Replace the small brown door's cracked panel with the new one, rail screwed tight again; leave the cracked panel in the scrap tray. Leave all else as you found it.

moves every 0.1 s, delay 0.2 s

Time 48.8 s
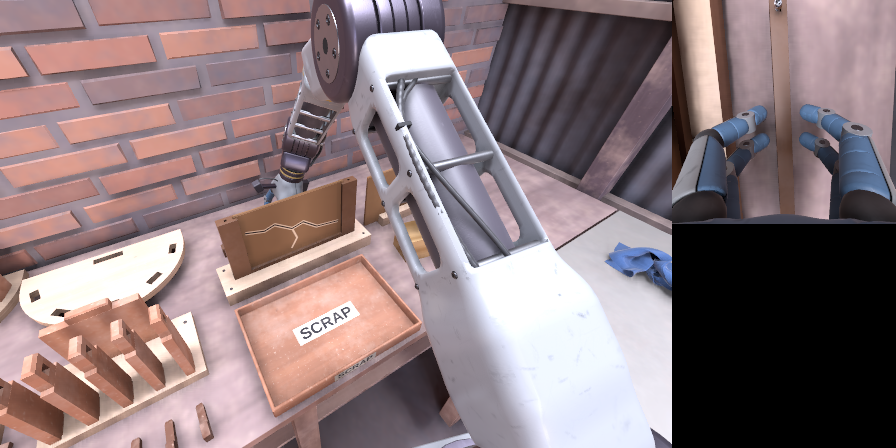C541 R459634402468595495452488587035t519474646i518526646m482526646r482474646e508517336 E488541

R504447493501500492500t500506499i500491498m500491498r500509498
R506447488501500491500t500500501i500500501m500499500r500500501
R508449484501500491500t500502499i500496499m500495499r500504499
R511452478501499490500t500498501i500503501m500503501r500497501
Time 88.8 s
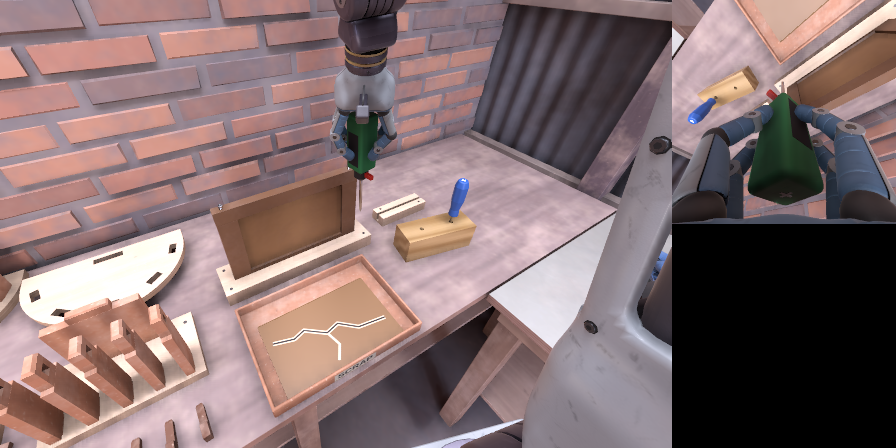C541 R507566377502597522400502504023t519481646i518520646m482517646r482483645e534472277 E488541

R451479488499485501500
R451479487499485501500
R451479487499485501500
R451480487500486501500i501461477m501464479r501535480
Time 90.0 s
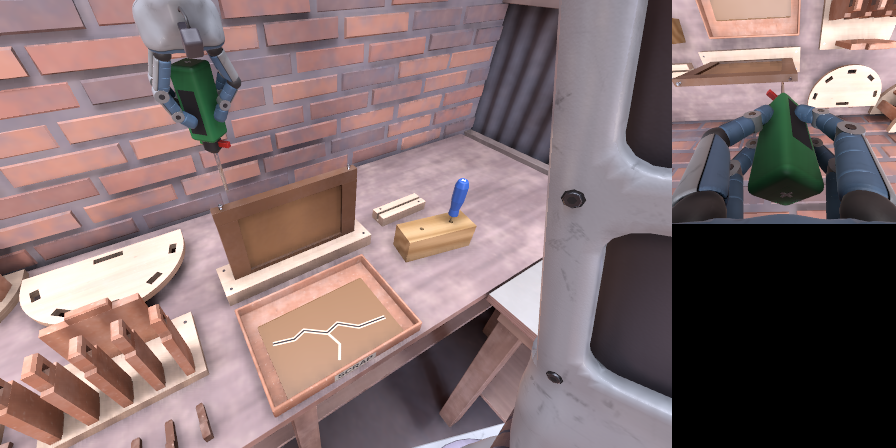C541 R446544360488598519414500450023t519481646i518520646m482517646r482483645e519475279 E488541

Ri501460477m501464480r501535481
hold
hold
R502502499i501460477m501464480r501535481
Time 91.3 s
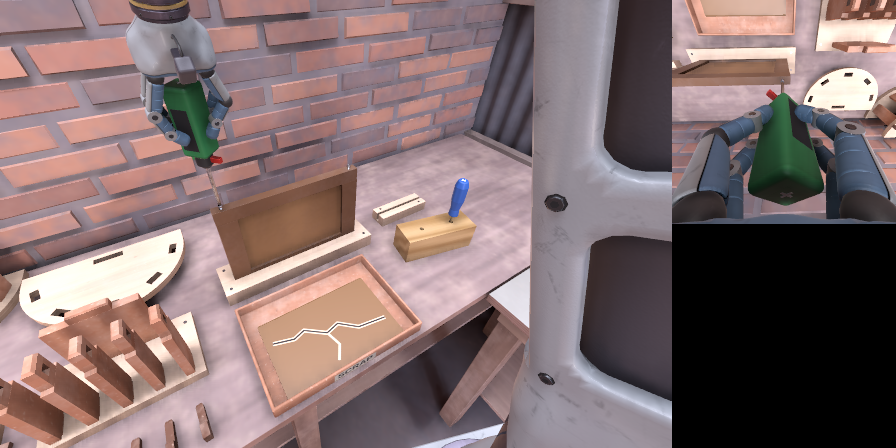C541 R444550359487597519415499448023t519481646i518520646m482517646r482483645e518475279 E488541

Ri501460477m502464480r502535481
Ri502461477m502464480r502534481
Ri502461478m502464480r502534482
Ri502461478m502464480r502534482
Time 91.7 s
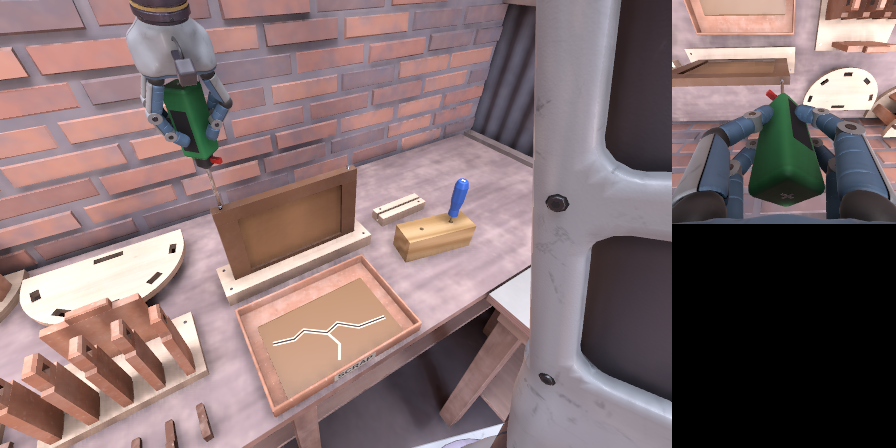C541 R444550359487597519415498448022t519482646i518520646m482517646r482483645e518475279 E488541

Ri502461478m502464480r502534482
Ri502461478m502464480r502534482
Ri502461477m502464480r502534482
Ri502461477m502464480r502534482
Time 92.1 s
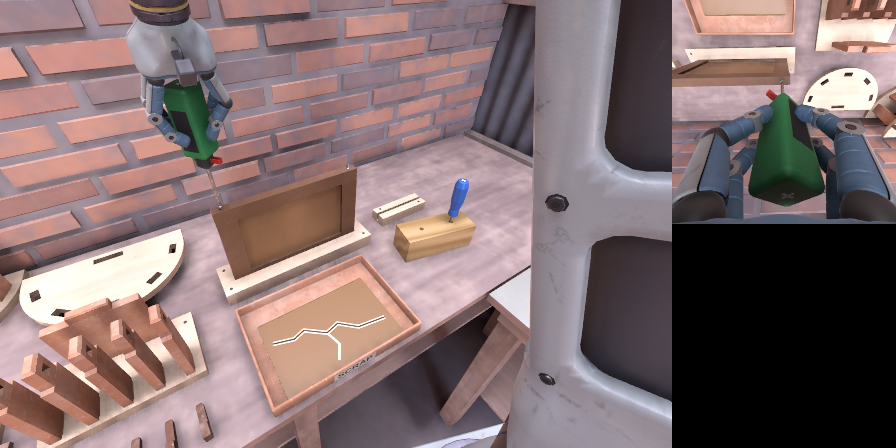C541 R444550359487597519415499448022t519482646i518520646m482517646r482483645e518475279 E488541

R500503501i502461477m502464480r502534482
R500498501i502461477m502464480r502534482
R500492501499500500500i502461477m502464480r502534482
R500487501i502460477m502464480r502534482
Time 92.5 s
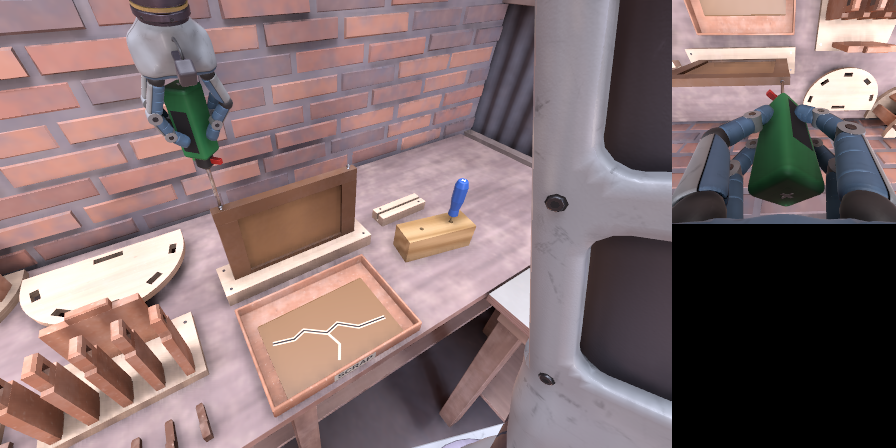C541 R444551359487597518415499448022t519482646i518520646m482517646r482483645e517475279 E488541

R500490501t498526487i502460476m502464480r502534481
Ri502460476m502464480r502534481
Ri502460476m502464480r502534482
Ri502460476m502464480r502534482
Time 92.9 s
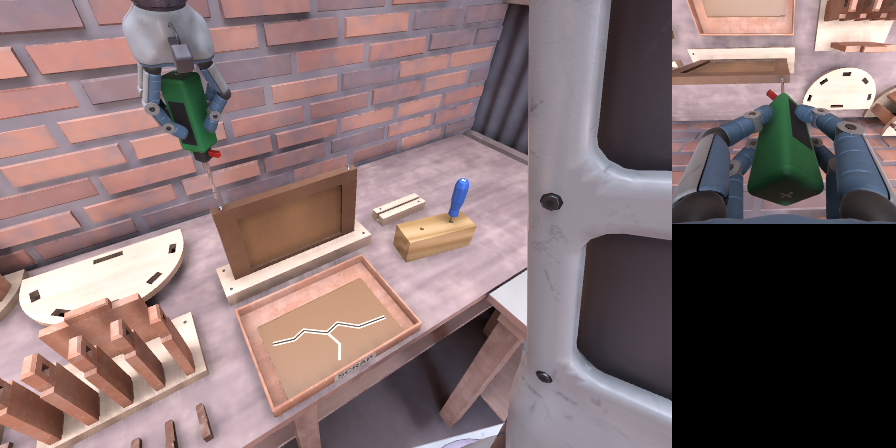C541 R444547359487598518415498448022t519481646i518520646m482517646r482483645e517475279 E488541

Ri502460476m502464480r502534482
R500500499i502460476m502464480r502534482
R501502498i502460476m502464480r502534482
R501503498i502460476m502464480r502534482
R501504499i502460476m502464480r502534482
R500504500i502460476m502464480r502534482
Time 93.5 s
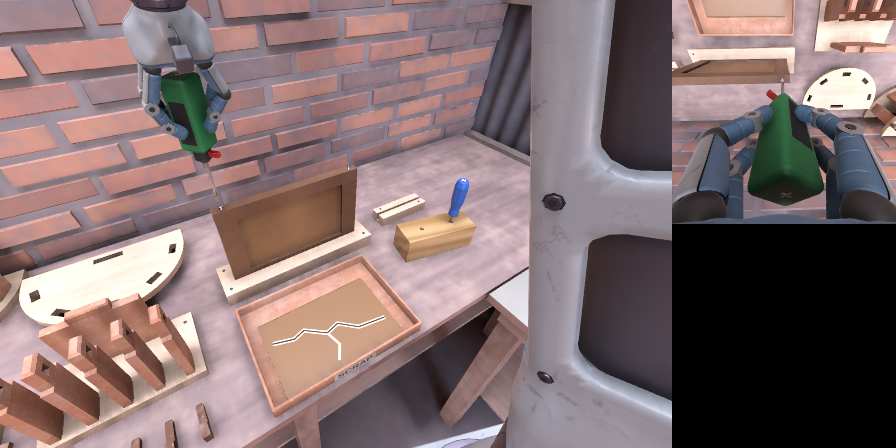C541 R444548359487598518415498448023t519481646i518520646m482517646r482483645e518475279 E488541

R500504500i502460476m502464480r502534482
R500504500i502460476m502464480r502534482
R500505500i502460476m502464480r502534482
R500506500i502460476m502464480r502534482
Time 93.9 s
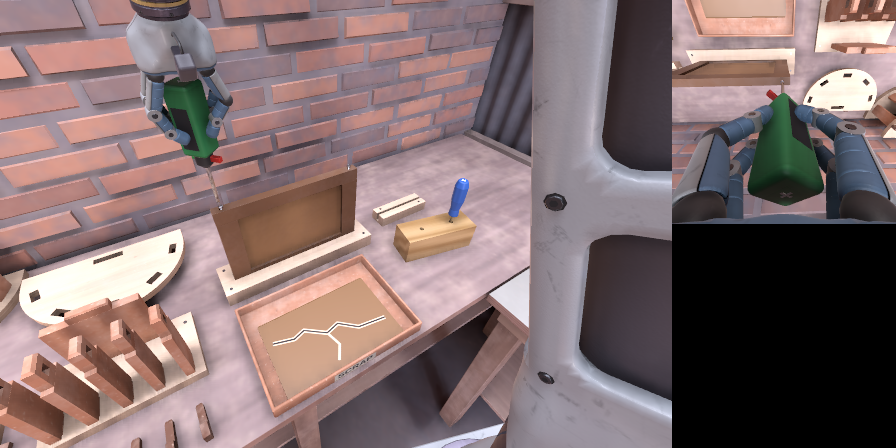C541 R444550359487598518415498448023t519481646i518520646m482517646r482483645e518475279 E488541

R500507500i502460476m502464480r502534482
Ri502460476m502464480r502534482
R500507500499500499500i502460476m502464480r502534482
Ri502460476m502464480r502534482
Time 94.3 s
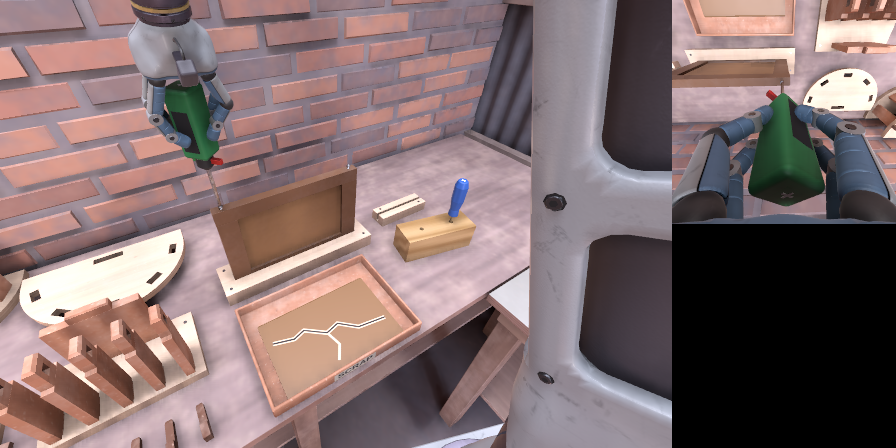C541 R444551359487597518415498448022t519481646i518520646m482517646r482483645e518475279 E488541

Ri502460476m502464480r502534482
Ri502460476m502464480r502534482
Ri502460476m502464480r502534482
Ri502460476m502464480r502534482
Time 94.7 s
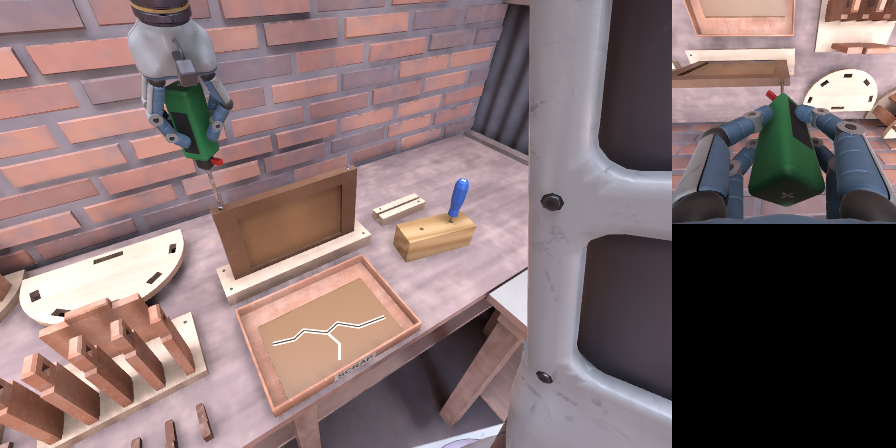C541 R444551359487598518415498448022t519481646i518520646m482517646r482483645e517475279 E488541

Ri502460476m502464480r502534482
Ri502460476m502464480r502534482
Ri502460476m502464480r502534482
Ri502460476m502464480r502534482
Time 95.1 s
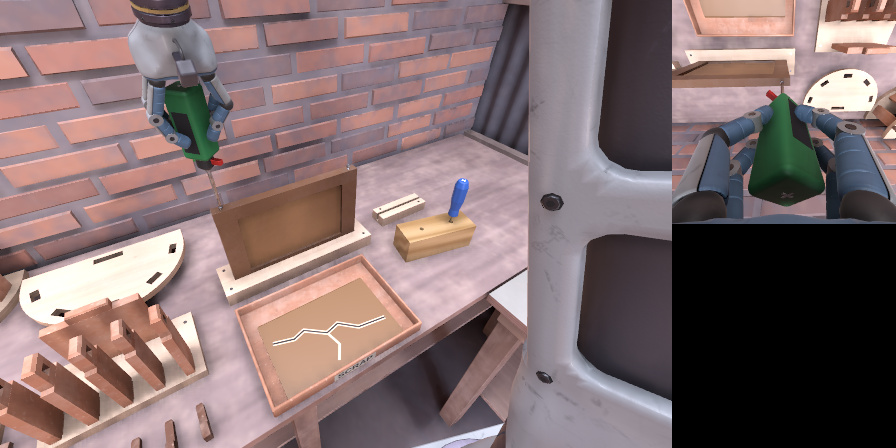C541 R444551359487598518415498448022t519481646i518520646m482517646r482483645e517475279 E488541

Ri502460476m502464480r502534482
Ri502460476m502464480r502534482
Ri502460476m502464480r502534482
Ri502460476m502464480r502534482
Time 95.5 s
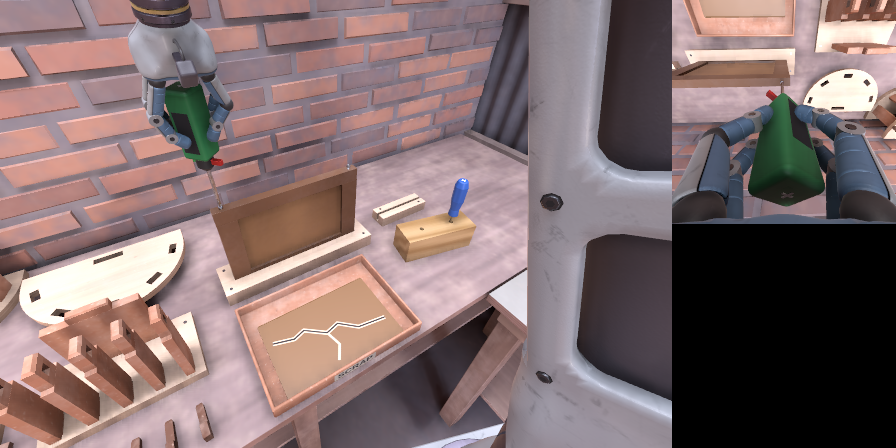C541 R444551359487598518415498448022t519481646i518520646m482517646r482483645e517475279 E488541

R500506500i502460475m502464480r502534482
Ri502460475m502464480r502534482
Ri502460475m502464480r502534482
R501506500i502460475m502464480r502534482
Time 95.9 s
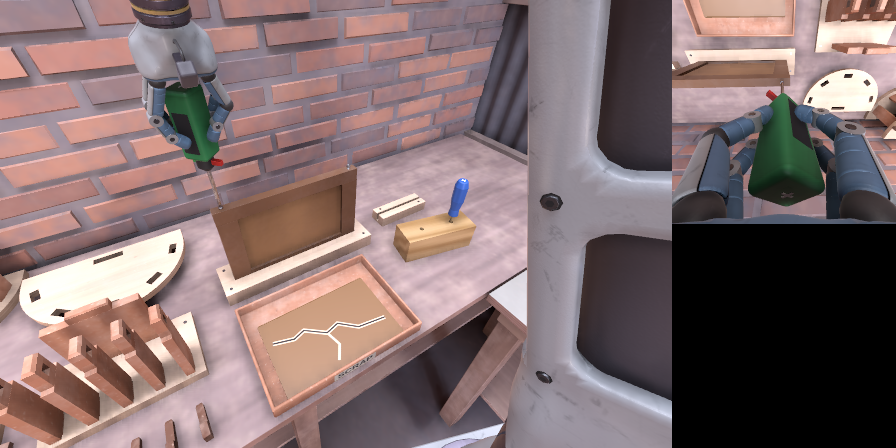C541 R444551359487598518415498448022t519481646i518520646m482517646r482483645e517475279 E488541

Ri502460475m502464480r502534482
Ri502460476m502464481r502534483
R500506501i502460476m502464480r502534482
Ri502460476m502464480r502534482
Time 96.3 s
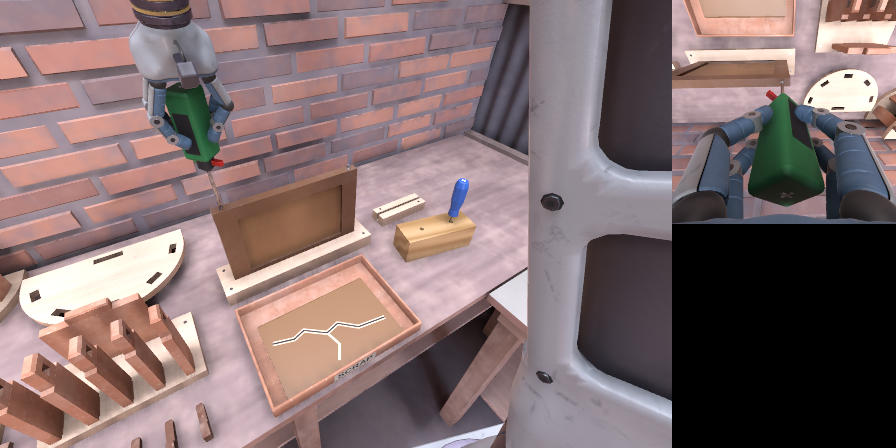C541 R444551359487598518415498448022t519481646i518520646m482517646r482483645e517475279 E488541

Ri502460476m502463480r502533482
Ri502460476m502463480r502533483
R501507501i502460476m502463480r502533483
Ri502460476m502463480r502533483
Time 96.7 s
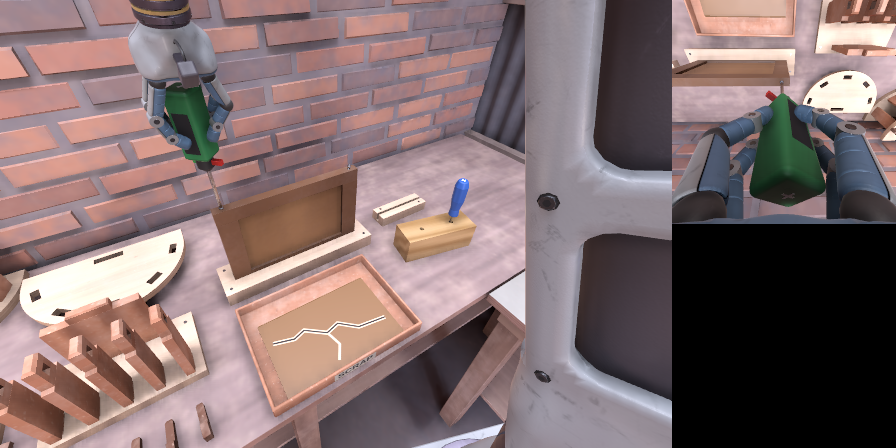C541 R444551359487598517416498446022t518481646i518520646m482518646r482483645e517475280 E488541

Ri502460476m502463480r502533483
Ri502460476m502463480r502533483
Ri502460476m502463480r502533483
Ri502460476m502463480r502533483
Ri502460476m502463480r502533483
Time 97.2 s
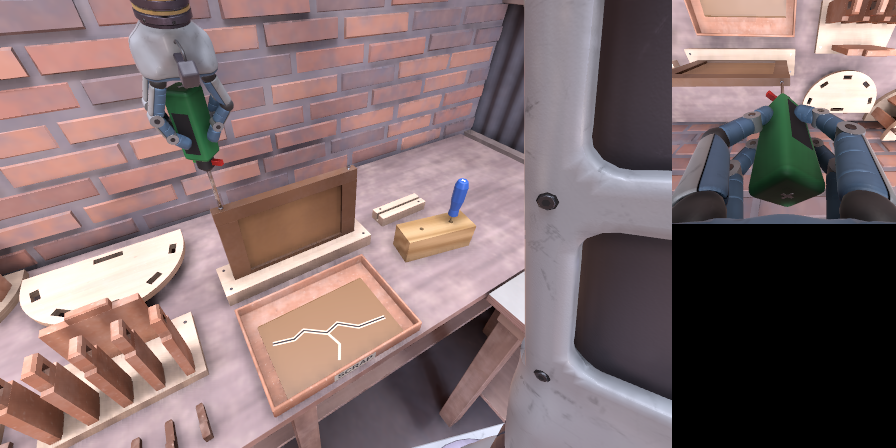C541 R444551359487598517416498447022t518481646i518520646m482518646r482483645e517475280 E488541

Ri502460476m502463480r502533483
R501508500i502460476m502463480r502533483
Ri502460476m502463480r502533483
Ri502460476m502463480r502533483
Ri502460476m502463480r502533483
Ri502460476m502463480r502533483
R500507500500499499500i502460476m502463480r502533483
R499505501500495499500i502460476m502463480r502533483
R499502501500492499500i502460476m502464480r502533483
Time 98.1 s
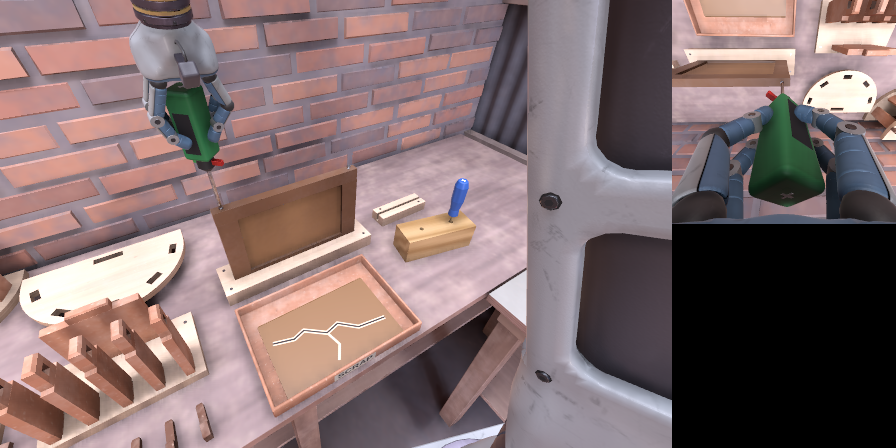C541 R444551359487598517415498447022t518481646i518520646m482518646r482483645e517475280 E488541

R500498501500492499500i502460476m502464480r502533483
R501494501500494499500i502460476m502464480r502533483
R502487501i502460476m502464480r502533483
R506483504i502460476m502464480r502534483
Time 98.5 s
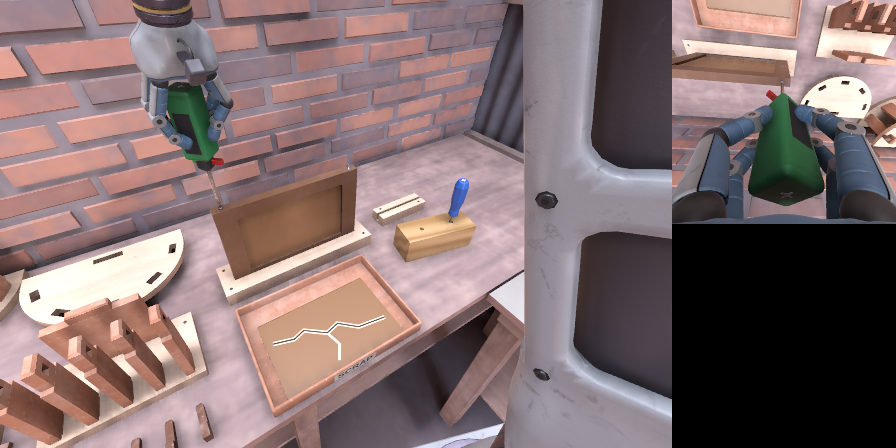C541 R444551359486598516421499439022t519481646i518520646m482517646r482483645e517475280 E488541

R516483509i502460476m502464480r502534483
R527485516500501500500i502460475m502464480r502534482
R537486521500502500500i502460475m502464480r502534482
R542489525500503500500i502460475m502464480r502534482
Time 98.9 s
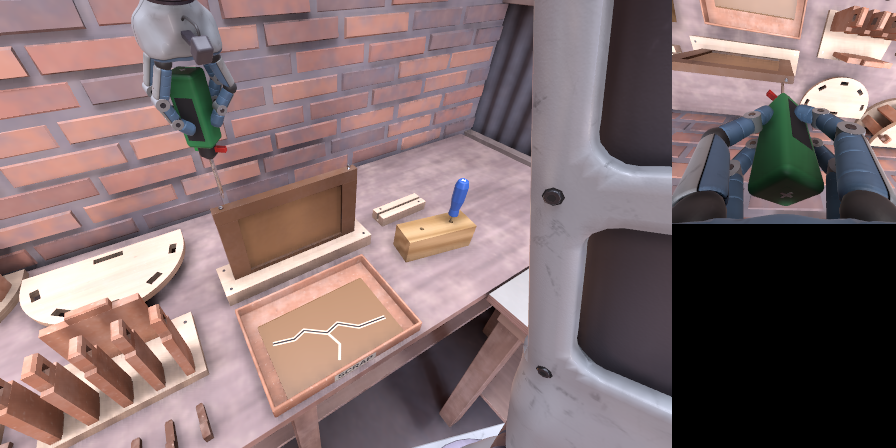C541 R447546361486598516423499437022t519481646i518520646m482517646r482483645e519475280 E488541

R545491526500504500500i502460475m502464480r502534482
R545493526500504500500i502460475m502464480r502534482
R545495526500503499500i502460475m502464480r502534482
R544497526500503499500i502460475m502464480r502534482
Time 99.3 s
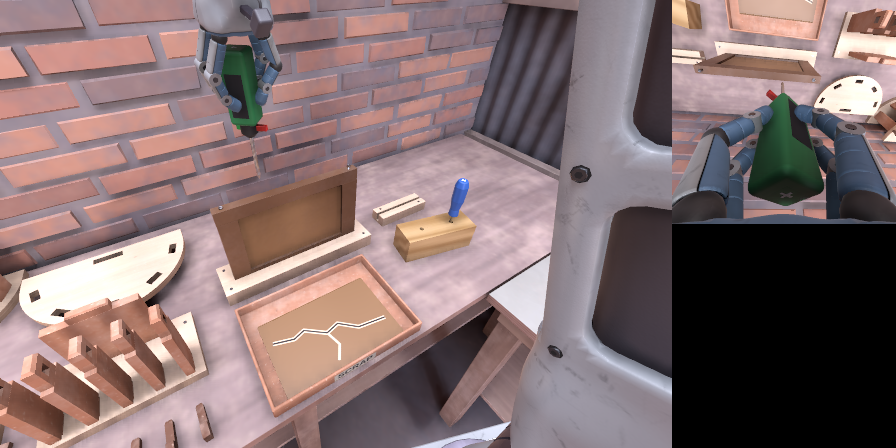C541 R464541371487598516420499440022t519481646i518520646m482517646r482483645e524474281 E488541

R544498526500503500500i502460475m502464480r502534482
R545499526500504500500i502460475m502464480r502534482
R545501526i502460475m502464480r502534482
R542504525500503499500i502460475m502464480r502534482
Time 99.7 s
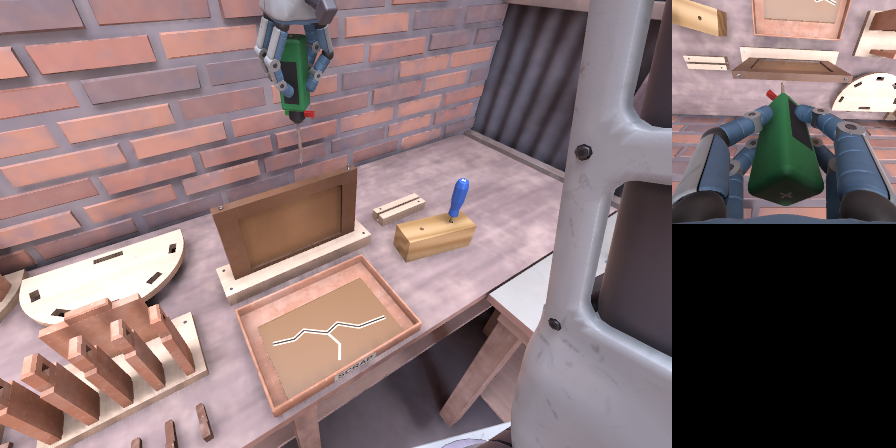C541 R483540382487598516418498443022t519481646i518520646m482517646r482483645e529475284 E488541

R536508521i502460475m502464480r502534482
R527511516501502500500i502460475m502464480r502534482
R515513509i502460475m502464480r502534482
R505512503i502460475m502464480r502534482
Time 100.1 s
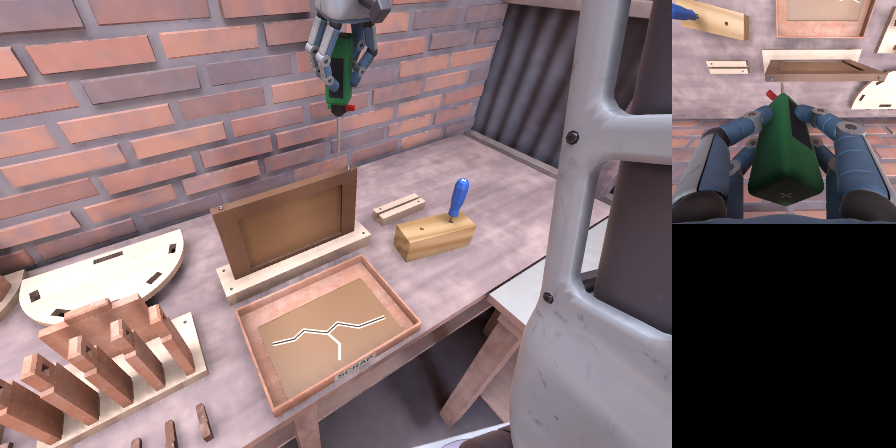C541 R500542393488598516415499447022t519481646i518520646m482517646r482483645e532476290 E488541

R501507500500500499500i502460475m502464480r502534483
Ri502460475m502464480r502534483
Ri502460475m502464480r502534483
Ri502460475m502464480r502534482
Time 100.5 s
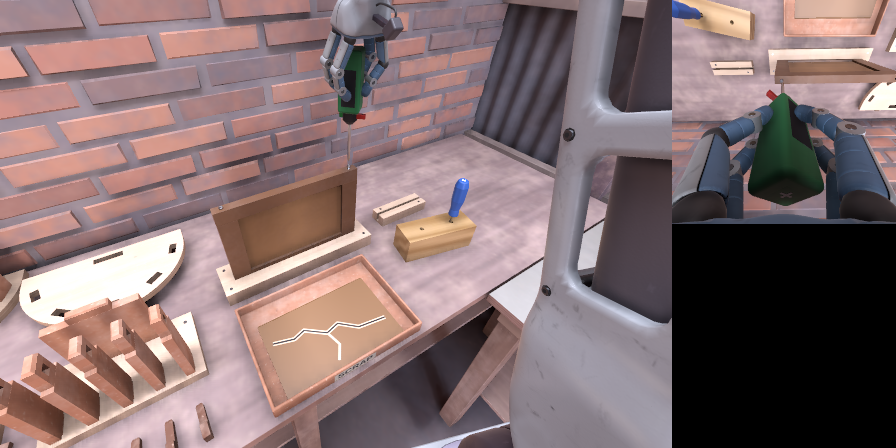C541 R504547395488598517415499448022t519481646i518520646m482517646r482483645e533477292 E488541

R500499500i502460475m502464480r502534482
R500500502i502460474m502464480r502534482
R500502502i502460474m502464480r502534482
R500504501i502460475m502464481r502534483
R500504500i502460475m502464480r502534482
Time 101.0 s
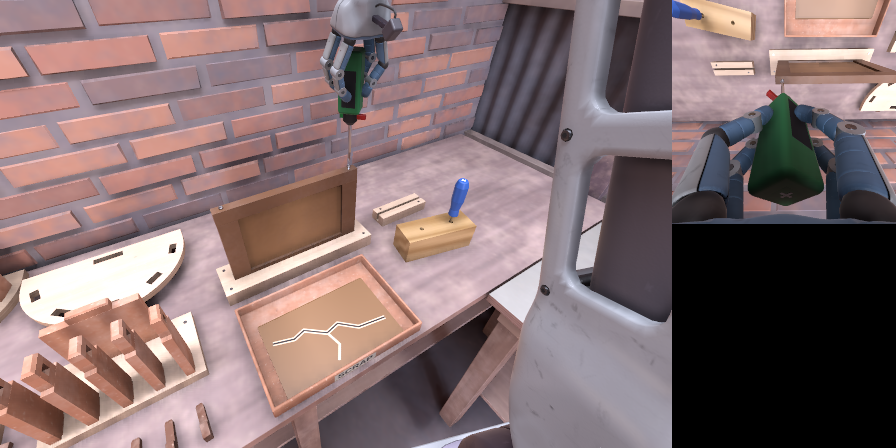C541 R504547396489598517415499448022t519481646i518520646m482517646r482483645e533477292 E488541

R500504500i502460474m502464480r502534482
R500503500i502460474m502464480r502534482
R500504500i502460474m502464480r502534482
R500505500i502460475m502464481r502534483
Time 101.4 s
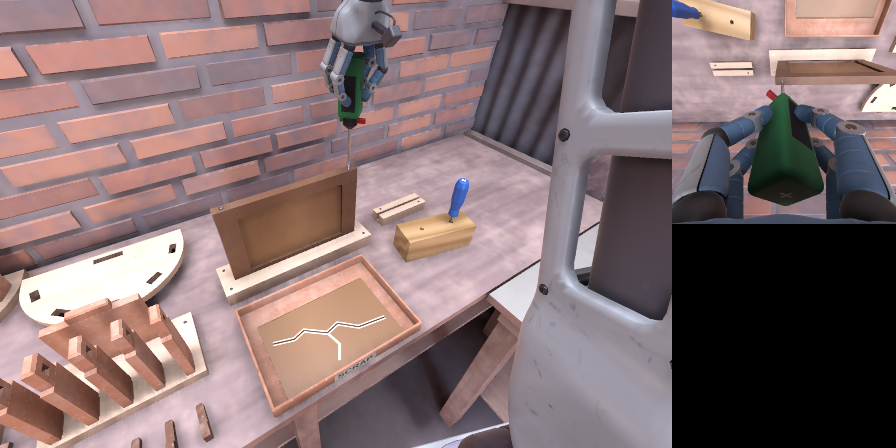C541 R504549396489598517415499448022t519481646i518520646m482517646r482483645e533477292 E488541

R500505500i502460475m502464481r502534483
R500506500i502460475m502464481r502534483
Ri502460475m502464481r502534483
Ri502460475m502464480r502534482
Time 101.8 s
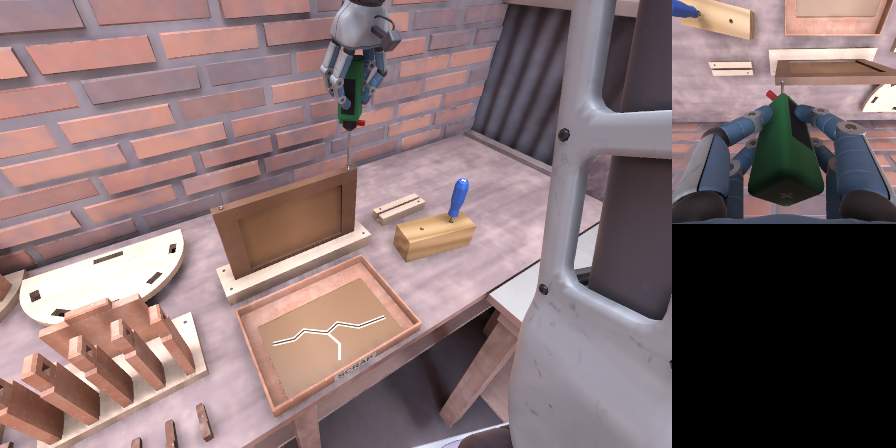C541 R504550396488598518415499448022t519481646i518520646m482517646r482483645e533477292 E488541

Ri502460475m502464480r502533482
Ri502460475m502464480r502534482
Ri502460475m502464480r502533483
Ri502460475m502464480r502533483
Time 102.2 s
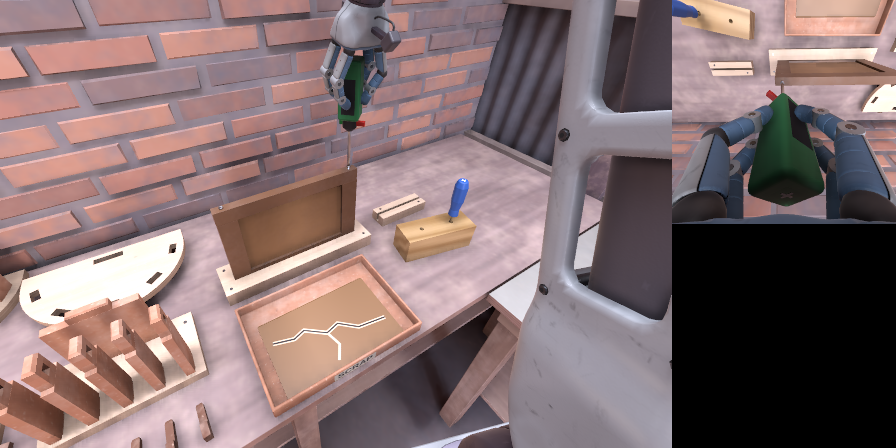C541 R504550396488598517415499448022t519481646i518520646m482517646r482483645e533477292 E488541

Ri502460475m502464480r502533483
R501505500i502460475m502464480r502533483
Ri502460475m502464481r502533483
R500506500i502460475m502464481r502533483
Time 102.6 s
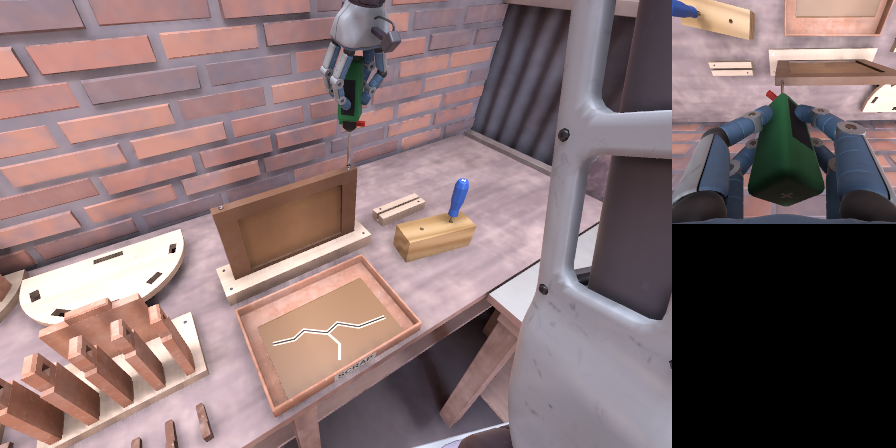C541 R504550396488598517415499448022t519481646i518520646m482517646r482483645e533477292 E488541

Ri502460475m502464481r502533483
Ri502460475m502464481r502533483
Ri502460475m502464481r502533483
Ri502460475m502464481r502533483
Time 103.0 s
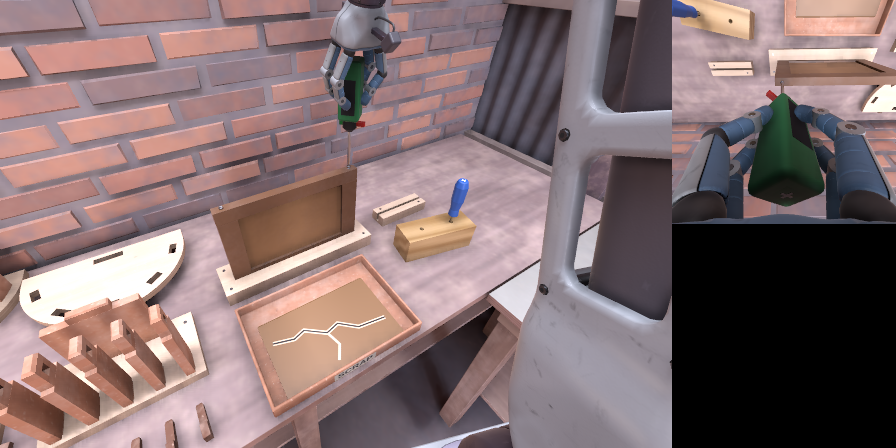C541 R504551396488598517415499448022t519481646i518520646m482517646r482483645e533477292 E488541

R500506500i502460475m502464481r502533483
Ri502460475m502464481r502533483
Ri502460475m502464481r502533483
R500506501i502460475m502464481r502533483
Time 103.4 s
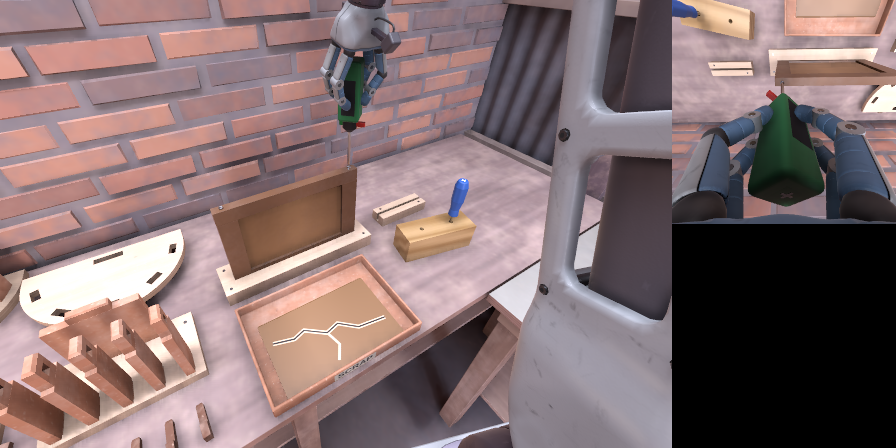C541 R504551396488598517415499448022t519481646i518520646m482517646r482483645e533477292 E488541

Ri502460475m502464481r502533483
Ri502460475m502464481r502533483
R501506500i502460475m502464481r502533483
Ri502460475m502464481r502533483
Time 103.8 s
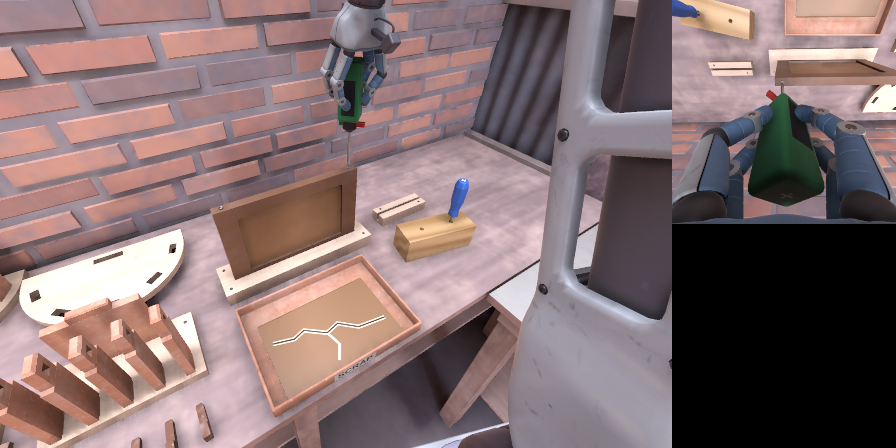C541 R504551396488598517415499448022t519481646i518520646m482517646r482483645e533477293 E488541

R500506500i502460475m502464481r502533483
Ri502460475m502464481r502533483
R500506500i502460475m502464481r502533483
Ri502460475m502464481r502533483
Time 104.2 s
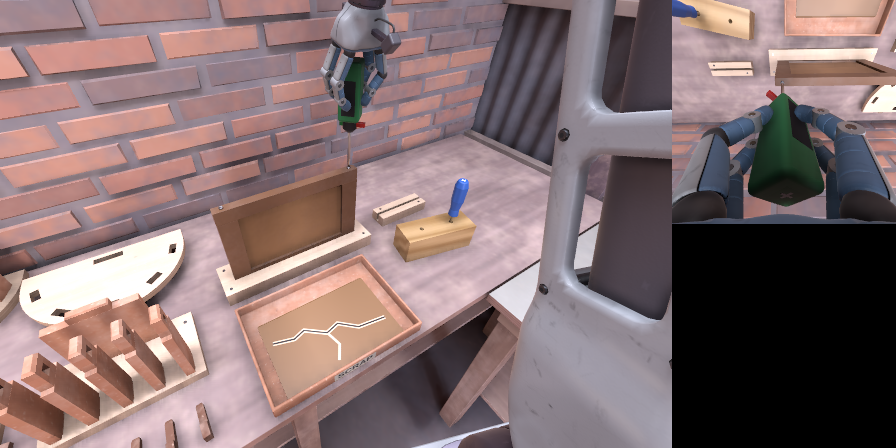C541 R504551396488598517415499448022t519481646i518520646m482517646r482483645e533477293 E488541

Ri502460475m502464481r502533483
Ri502460475m502464481r502533483
R500506500i502460475m502464481r502533483
Ri502460475m502464481r502533483
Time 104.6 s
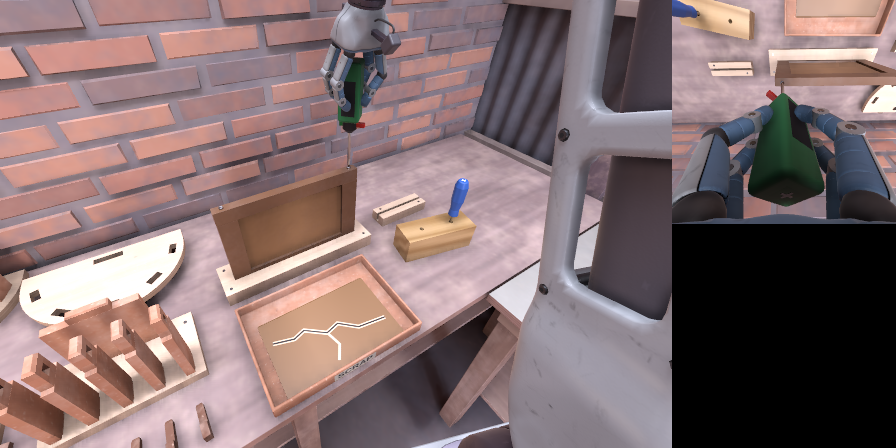C541 R504551396488598517415499448022t519481646i518520646m482517646r482483645e533477293 E488541

Ri502460475m502464481r502533483
Ri502460475m502464481r502533483
Ri502460475m502464481r502533483
Ri502460475m502464481r502533484
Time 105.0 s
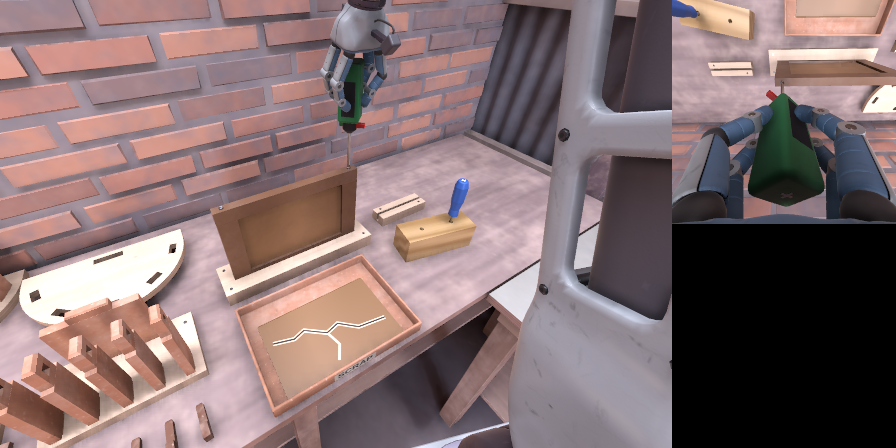C541 R504551396488598517415499448022t519481646i518520646m482517646r482483645e533477292 E488541

Ri502460474m502464480r502533483
R501506501i502460474m502464480r502533483
R501507501t499526488i502460475m502464481r502533483
Ri502460475m502464481r502533483
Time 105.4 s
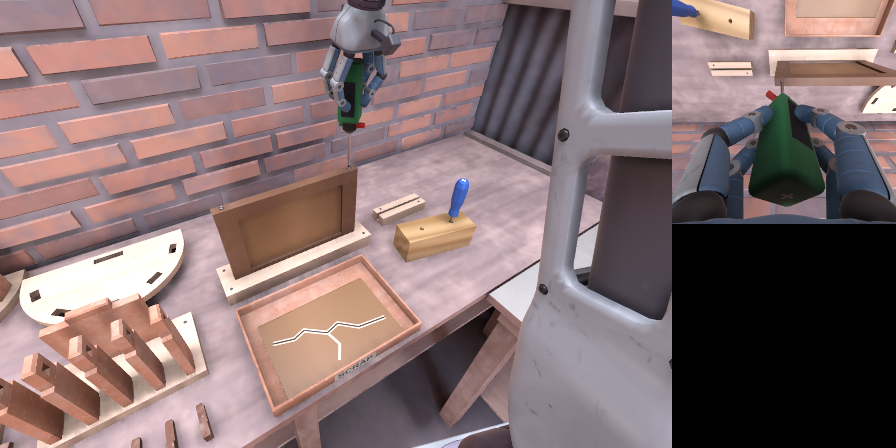C541 R504551396489598517415499447022t518481646i518519646m482518646r482483645e533477293 E488541

Ri502460475m502464481r502533483
Ri502460475m502464480r502533483
Ri502460475m502464480r502534483
Ri502460475m502464480r502534483
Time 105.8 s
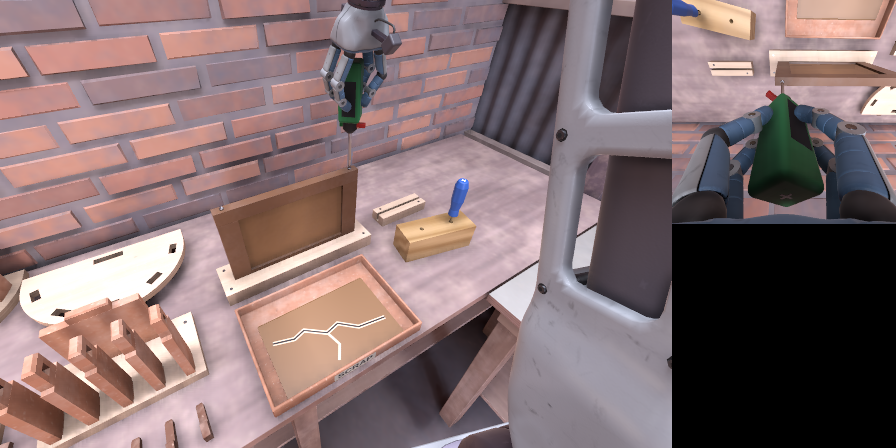C541 R504551396489598517416499446022t518481646i518519646m482518646r482482645e533477293 E488541

Ri502460475m502464481r502534483
Ri502460475m502464481r502534483
R500508500i502460475m502464481r502534483
Ri502460475m502464481r502534483
Ri502460475m502464481r502534483
